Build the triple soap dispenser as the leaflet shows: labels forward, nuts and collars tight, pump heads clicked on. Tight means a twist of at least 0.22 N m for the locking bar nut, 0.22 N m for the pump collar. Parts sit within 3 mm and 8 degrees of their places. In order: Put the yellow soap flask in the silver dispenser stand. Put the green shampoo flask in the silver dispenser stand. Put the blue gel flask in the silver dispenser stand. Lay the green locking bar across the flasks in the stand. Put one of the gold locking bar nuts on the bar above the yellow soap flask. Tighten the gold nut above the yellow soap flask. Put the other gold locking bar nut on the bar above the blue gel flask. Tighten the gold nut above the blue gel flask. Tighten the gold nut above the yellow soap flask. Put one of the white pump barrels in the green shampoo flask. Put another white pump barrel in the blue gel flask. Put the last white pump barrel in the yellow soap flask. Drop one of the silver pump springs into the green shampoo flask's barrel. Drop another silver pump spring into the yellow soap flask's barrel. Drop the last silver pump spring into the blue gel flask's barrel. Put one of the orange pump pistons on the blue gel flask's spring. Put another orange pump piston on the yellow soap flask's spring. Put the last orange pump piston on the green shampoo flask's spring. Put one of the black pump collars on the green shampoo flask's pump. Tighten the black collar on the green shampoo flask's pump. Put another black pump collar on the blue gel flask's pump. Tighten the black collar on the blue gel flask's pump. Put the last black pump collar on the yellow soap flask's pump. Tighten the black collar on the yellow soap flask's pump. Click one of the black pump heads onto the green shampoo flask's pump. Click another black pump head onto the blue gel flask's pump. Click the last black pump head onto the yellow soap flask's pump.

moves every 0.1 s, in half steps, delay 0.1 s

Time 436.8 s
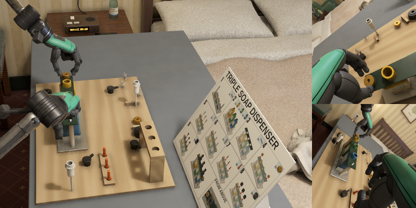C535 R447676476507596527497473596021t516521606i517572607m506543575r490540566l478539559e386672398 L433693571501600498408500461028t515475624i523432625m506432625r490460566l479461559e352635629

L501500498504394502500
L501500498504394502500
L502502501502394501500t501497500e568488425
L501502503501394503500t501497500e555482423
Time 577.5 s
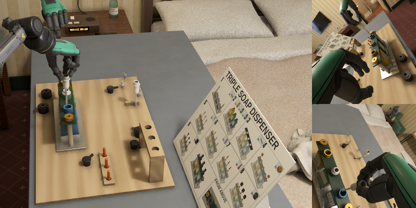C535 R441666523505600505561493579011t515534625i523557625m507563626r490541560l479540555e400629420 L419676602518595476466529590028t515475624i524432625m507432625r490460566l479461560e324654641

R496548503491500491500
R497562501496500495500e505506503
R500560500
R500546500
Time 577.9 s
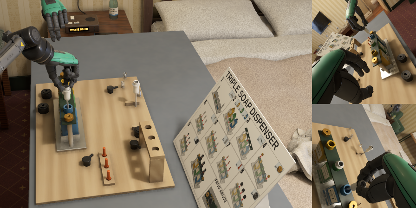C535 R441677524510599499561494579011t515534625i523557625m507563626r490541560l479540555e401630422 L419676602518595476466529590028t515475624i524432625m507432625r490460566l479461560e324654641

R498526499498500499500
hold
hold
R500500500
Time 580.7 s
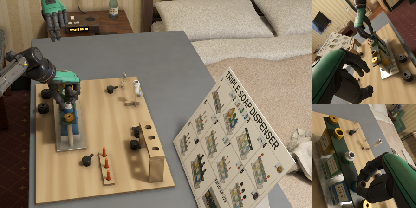C535 R441691524511599499561495579011t515534625i523557625m507563626r490541560l479540555e404634422 L419676602518595476466529590028t515475624i524432625m507432625r490460566l479461560e324654641

Rt500502499m500498499
Rt500499500m501500500
Ri500501500m500501500
Rt500498500i500502500m500502500
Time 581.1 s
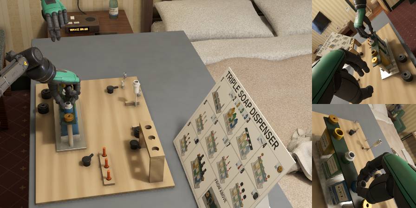C535 R441691524511599499561495579012t515533625i523557625m507563626r490541560l479540555e404634422 L419676602518595476466529590028t515475624i524432625m507432625r490460566l479461560e324654641

Rt500497500i500503500m500503500
Rt500496500i500504500m500504500
Rt500495500i500505501r500500502l500500502
Ri500505501m500500499l500499503
Rt500499500
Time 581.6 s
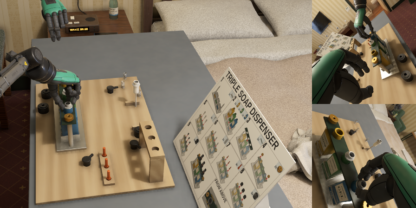C535 R441691524511599499561495579021t515529625i523562625m507567626r490541561l479540555e404634422 L419676602518595476466529590028t515475624i524432625m507432625r490460566l479461560e324654641

Rr500500502l501499503
Rl500500502
Ri500501500r499500502l500500502
Rr499500502
hold
Rr500499501 Li500499500m500499500
R499494497 L506500496500498500500t500501500i500498500m500498500
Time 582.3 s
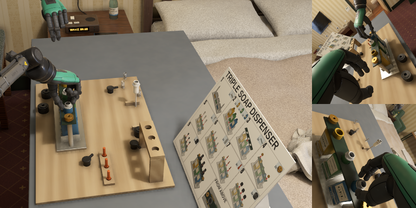C535 R441691524511599499561495579024t515528625i523566625m507567625r490541565l478539560e404634422 L419676602518595476466529590028t515475624i524432625m507432625r490460566l479461560e324654641

R500486496503498499500 L516502490502496501500
R501476485503494499500 L534506482503492504500
R502470470504488497500 L553510471503490504500
R504468448506478496500 L574514462504486505500
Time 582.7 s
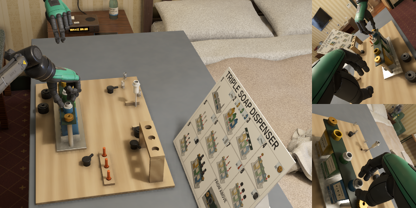C535 R441687522511599500558493581024t515528625i523566625m507567625r490540566l478539560e403635420 L425677599517596478462527588030t515476624i524430625m507430625r490460566l479461560e327653640

R506468427509470496500 L588516455506482505500
R509472408512462495500 L593518451506478505500e577466477
R510476397512458495500 L595518450506478505500
R512478394513456496500 L597516451504478505500
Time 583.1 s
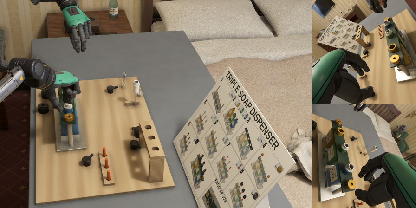C535 R442681506514598510538485591024t515528625i523566625m507567625r490540566l478539560e393643405 L443681590515597483450522584031t515476624i524430625m507430625r490460566l479461560e342647637

R512482394514454498500 L599520452504478505500
R512486403512458499500 L599520452505478507500
R510488415512462499500 L599518452505478507500e588480438
R508492437509472500500 L599518452504478506500e586482429
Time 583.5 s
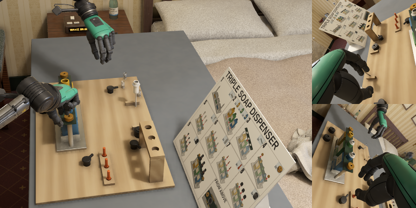C535 R445677485512597523508476597024t515528625i523566625m507567625r490540566l478539560e382653395 L463685580511599489437516576031t515476624i524430625m507430625r490460566l479461560e361643628

R505496455505480503500 L596516453504478505500e584490420
R501500476501488503500 L590516456504480505500
L580514462504482505500
R500500500 L559512472503486504500
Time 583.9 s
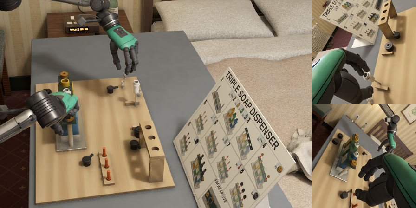C535 R445677477508596528496472596024t515528625i523566625m507567625r490540566l478539560e380655394 L483689570507599493426510566031t515476624i524430625m507430625r490460566l479461560e379641611

R500500500 L541506481502490501500
L523502490
hold
hold
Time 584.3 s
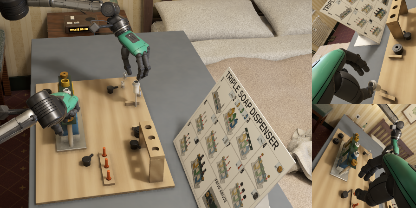C535 R446677477508596528496472596024t515528625i523566625m507567625r490540566l478539560e380655394 L490691566506600494422508562031t515476624i524430625m507430625r490460566l479461560e387644600

hold
hold
hold
L500508500i499501500m500501500
L501518503t501496499i499503499m500503499r500500498l500499499
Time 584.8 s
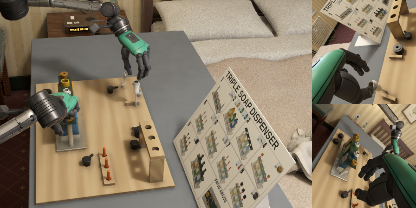C535 R445677477508596528496472596024t515528625i523566625m507567625r490540566l478539560e380655394 L490690566506600494422509562031t515476624i524430625m507430625r490460566l479461560e387644600

L501528503t500499500i500501500m500501500r500499500l500499500
L501532503501498503500t500497500i500502500m500501500r500500499l500500499
L499528502t500498500m500501500r500500498l500500498
L500518500500500500500t500501501i500499500m499500500r500500501l500500501
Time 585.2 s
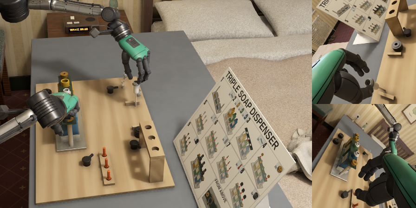C535 R445677477508596528496472596024t515528625i523566625m507567625r490540566l478539560e380655394 L490696567506600494421508561027t515474624i524432625m507432625r490459565l479460559e387647600

Li500499500m500499500l500500501
hold
hold
Lt500494500i500505500m500505500
hold
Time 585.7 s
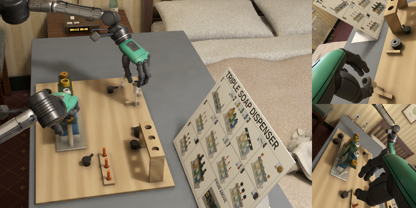C535 R445677477508596528496472596024t515528625i523566625m507567625r490540566l478539560e380655394 L491698567506600494421508561028t515475625i524432625m507431625r490460566l478461559e388648600

Lt500494500i500505500m500505500
Lt500494500i500505500m500505500
Lt500495500i500505500m500505500
Lt500494500i500505500m499500500
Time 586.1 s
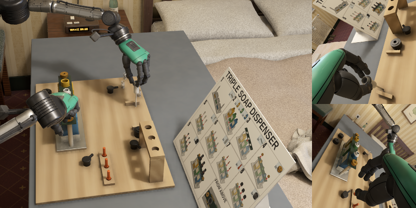C535 R445677477508596528496472596024t515528625i523566625m507567625r490540566l478539560e380655394 L491698567506600494421508561015t515468625i524438625m506437625r490460566l478461559e388648600

Lt500498499i500505500m500499499
Li500505500
Li500506500
Lt500496499i500501499
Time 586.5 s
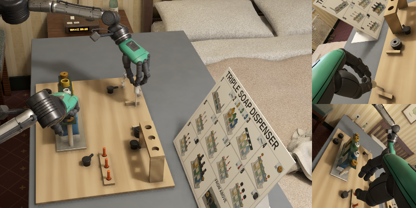C535 R445677477508596528496472596024t515528625i523566625m507567625r490540566l478539560e380655394 L491698567506600494421508561011t515466625i524444626m506436625r490460566l478461559e388648600

Lt500493498i499501498m500502499r500500498l500500499
Li499500499m500503499r500500497l500500497
Lt500495499r500500497
Lt500496499r500500497l501499498
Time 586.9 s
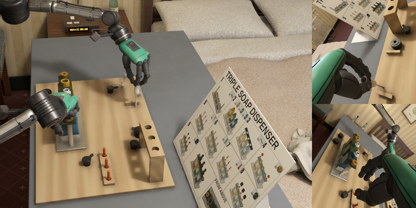C535 R445677477508596528496472596024t515528625i523566625m507567625r490540566l478539560e380655394 L491698567506600494421508561008t515464624i523445625m507436625r490460565l478461558e388648600

Lr500500497l501499498
Lr500499498
hold
hold
L496492500
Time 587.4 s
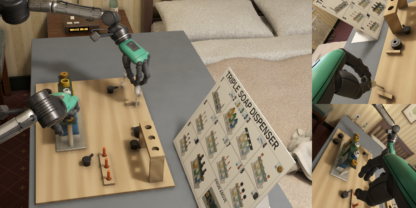C535 R445677477508596528496472596024t515528625i523566625m507567625r490540566l478539560e380655394 L491698567506600494421508561008t515464624i523445625m507436625r490459561l479460555e388648600

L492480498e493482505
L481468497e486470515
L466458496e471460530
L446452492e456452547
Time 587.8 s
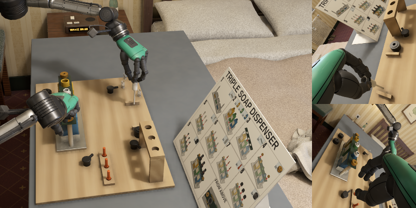C535 R446677477507596528496472596024t515528625i523566625m507567625r490540566l478539560e380655394 L488694567506600494421508561008t515464624i523445625m507436625r490459561l479460555e386644602

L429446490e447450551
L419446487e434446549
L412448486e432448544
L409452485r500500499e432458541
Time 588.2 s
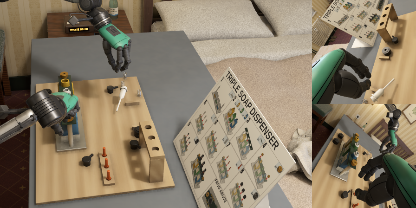C535 R445677477508596528496472596024t515528625i523566625m507567625r490540566l478539560e380655394 L473683564506600495421508561003t515461623i523446625m506439624r490459561l479460555e375634612

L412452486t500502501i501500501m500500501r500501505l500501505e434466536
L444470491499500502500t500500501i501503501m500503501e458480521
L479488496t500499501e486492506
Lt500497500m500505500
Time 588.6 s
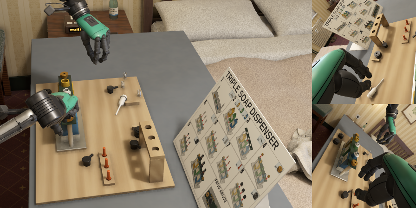C535 R445677477508596528496472596024t515528625i523566625m507567625r490540566l478539560e380655394 L458675562507600494421509561002t515461624i524447626m506440625r490460565l479461559e362626619

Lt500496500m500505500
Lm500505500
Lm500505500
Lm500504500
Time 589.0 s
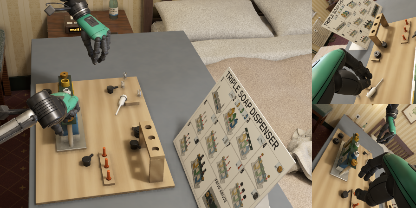C535 R446677477507596528496472596024t515528625i523566625m507567625r490540566l478539560e380655394 L458675562506600494421508561000t515458624i524449626m507446625r490460566l479461560e362626619

Lt500507502i501490502m499507496
L500500500t499524503i499473503m498513481
Lt499535502i495456500m499512463
Lt501535499i492460496m500504461
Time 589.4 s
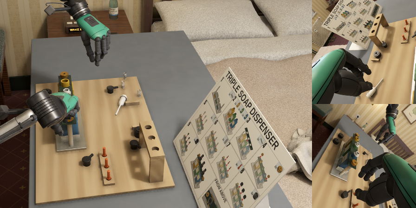C535 R445677477508596528496472596024t515528625i523566625m507567625r490540566l478539560e380655394 L458675562506600494421508561014t515473627i524430629m505459612r490460566l479461560e362626619

Lt501531496i494473495m501496473
Lt500521496i495488497m501496488
hold
Lm501498497
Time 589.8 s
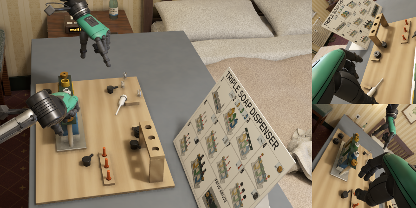C535 R445677477508596528496472596024t515528625i523566625m507567625r490540566l478539560e380655394 L458675562506600494421508561068t515510624i516395624m506458577r490460566l479461560e362626619

hold
Lt500494501i500506501
L504506505499498502500t500488502i500513502
L512514508495494504500t500484501i500516501
L523530516492488507500t500487500i500514500
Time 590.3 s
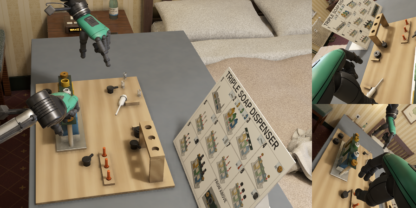C535 R445677477508596528496472596024t515528625i523566625m507567625r490540566l478539560e380655394 L459676563505600494421508561062t515506624i515402625m507456574r490460566l479461560e362626619

L534544526488484510500t500490500i500512500
L543560538484478514500t500489500i500513500
L551570544482474518500t500487500i500512500
L556576549480472517500t500489500i500511500
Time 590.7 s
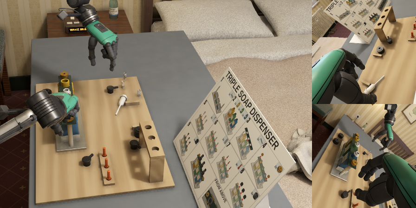C535 R445677477508596528496472596024t515528625i523566625m507567625r490540566l478539560e380655394 L465685567499599486414506550037t515490625i515420625m507456574r490460566l479461560e367632619

L554576548479470514500t500491500i500505500
L550568544481474511500t500501500i500501500
L540558536482478509500t500498499i500505499m500500498r500500499l500500498
L529542526487484504500t500497500i499502500m499500500r499500500l500501500
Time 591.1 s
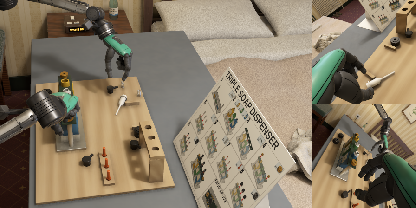C535 R446677477508596528496472596024t515528625i523566625m507567625r490540566l478539560e380655394 L476700576492595470405502532021t515479625i515429625m507456574r490460566l479461560e375644616

L518528518492488503500t500497500i500502500
L509512509t500500501i500499500m500500501r500500501l500500501
Lt500499500i500501500
Lt500495499i500505499m500500498r500500498l501499498
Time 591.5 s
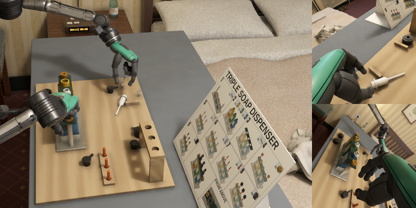C535 R446677477508596528496472596024t515528625i523566625m507567625r490540566l478539560e380655394 L481707580491592463403500523018t515478625i515431625m506456574r490460566l478461560e379651615

L500500500t500498499i499500500m500500501r500499500l501500500
Lt500499500i500499500m500500501r500500501
L499506497r500500501l500500501
L498516495
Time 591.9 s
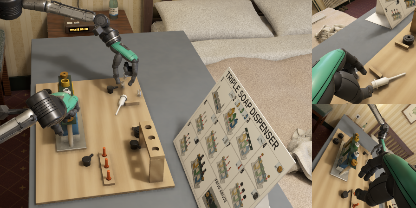C535 R445677477508596528496472596024t515528625i523566625m507567625r490540566l478539560e380655394 L481707580492592463403501523015t515475624i515432625m506456574r490460566l479461560e379651615

L497528492
L498538490e501526503
L498540490
L497536492
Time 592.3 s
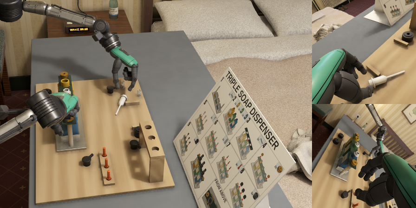C535 R445677477508596528496472596024t515528625i523566625m507567625r490540566l478539560e380655394 L481712579492593463403501523016t515475624i515431625m506456574r490460566l479461560e379654615

L497524492
L496516494
L499508497
hold
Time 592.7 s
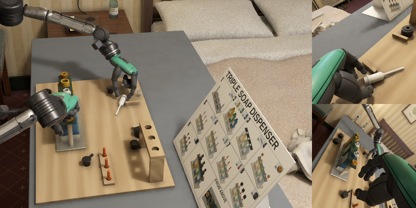C535 R445677477508596528496472596024t515528625i523566625m507567625r490540566l478539560e380655394 L480718577492592463403501523016t515475624i515431625m506456574r490460566l479461560e379657615

hold
Lt500498500
Lt500495500i500504500
Lt500495500
Lt500495500
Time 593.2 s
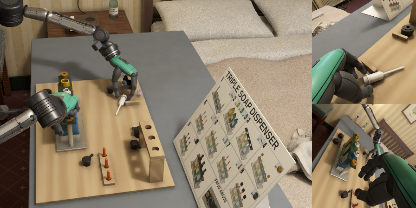C535 R445677477508596528496472596024t515528625i523566625m507567625r490540566l478539560e380655394 L480719577492592463403501523014t515473624i515432625m506456574r490460566l479461560e379657615

Lt500496500i500504500
Lt500498499i500502499m500500499
Lt500497499i500504499m500500497r500500497l500500498
Lt500496499i500504499
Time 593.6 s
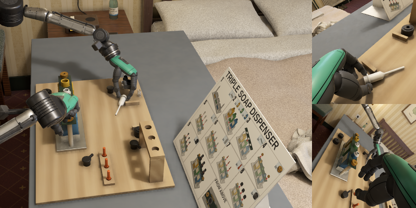C535 R445677477508596528496472596024t515528625i523566625m507567625r490540566l478539560e380655394 L480719577492592463403501523008t515469624i515435625m506456574r490460566l479461560e379657615

Lm500500497r500500497l500500497
Lm500500497r500500497
Lr500499498l501499498
Lm500500498r500499498
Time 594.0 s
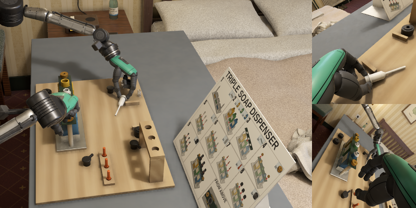C535 R445677477508596528496472596024t515528625i523566625m507567625r490540566l478539560e380655394 L480719577492592463403501523005t515467624i515438625m507456570r490460562l478461556e379657615

Li500502500
Ll500500499
Lt500497499
Li500503499
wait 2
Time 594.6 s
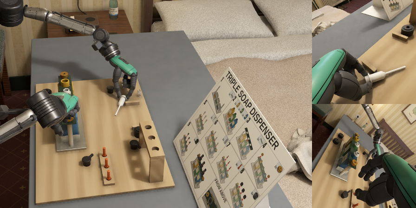C535 R445677477508596528496472596024t515528625i523566625m507567625r490540566l478539560e380655394 L480719577492592463403501523005t515467624i515438625m507456568r490459561l479460555e379657615

L498494499
L498486499
L500474500
L500466500
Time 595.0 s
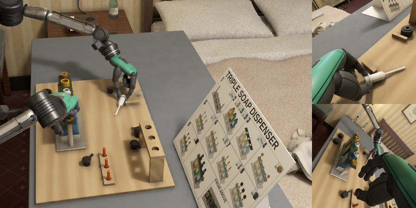C535 R446677477508596528496472596024t515528625i523566625m507567625r490540566l478539560e380655394 L480718577492592463403501523005t515467624i515438625m507456568r490459561l479460555e379657615

L500468500
L500478500
L500486500
hold
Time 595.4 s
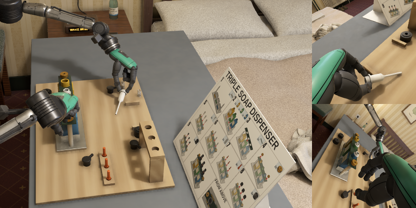C535 R445677477508596528496472596024t515528625i523566625m507567625r490540566l478539560e380655394 L480712577492592463403501523004t515467624i515439625m507456568r490459561l479460555e378654616

Lt501497500
hold
hold
L498492499
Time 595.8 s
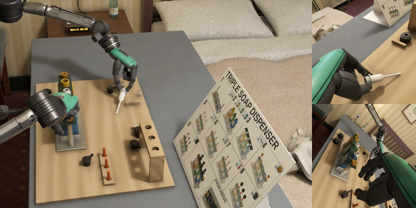C535 R445677477508596528496472596024t515528625i523566625m507567625r490540566l478539560e380655394 L480711577492593463403501523004t515467624i515439625m507456568r490459561l479460555e378654616

L497480496503500499500
L487460491511498497500e486454506
L472446484522496496500e474424507
L453432474538494492500e463398501
